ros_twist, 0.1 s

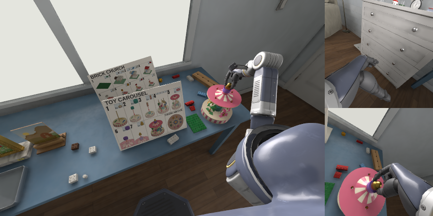R 476 -576 1006, 1 0 -100, 94 -35 1, 5, tips 1 31 125, 29 56 126, 7 45 70, -10 42 61, -22 41 55. L 45 438 629, 37 67 -64, 87 -49 0, 96, tips 15 12 123, 21 -106 124, 4 -106 125, -13 -107 122, -28 -104 102. Base. Head -22 50. Camera 103 -29 1464, 60 -24 -77, -37 -93 0

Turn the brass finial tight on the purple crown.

right_twist: {linear: {x: 0.000, y: 0.000, z: 0.000}, angular: {x: 0.00, y: 0.00, z: 0.00}}
right_gripper: {position: 0.000}
right_thumb: {thumb_x: 0.000, thumb_y: 0.000, thumb_z: 0.000}
right_index: {index_x: 0.000, index_y: 0.000, index_z: 0.000}
right_middle: {middle_x: 0.000, middle_y: 0.000, middle_z: 0.000}
right_ring: {ring_x: 0.000, ring_y: 0.000, ring_z: 0.000}
right_little: {little_x: 0.000, little_y: 0.000, little_z: 0.000}
left_twist: {linear: {x: 0.000, y: 0.000, z: 0.000}, angular: {x: 0.00, y: 0.00, z: 0.00}}
left_gripper: {position: 0.096}
left_thumb: {thumb_x: 0.000, thumb_y: 0.000, thumb_z: 0.000}
left_index: {index_x: 0.000, index_y: 0.000, index_z: 0.000}
left_middle: {middle_x: 0.000, middle_y: 0.000, middle_z: 0.000}
left_ring: {ring_x: 0.000, ring_y: 0.000, ring_z: 0.000}
left_little: {little_x: 0.000, little_y: 0.000, little_z: 0.000}
cmd_vel: {linear: {x: 0.000, y: 0.000}, angular: {z: 0.00}}
head: {pan: 0.00, tilt: 0.00}
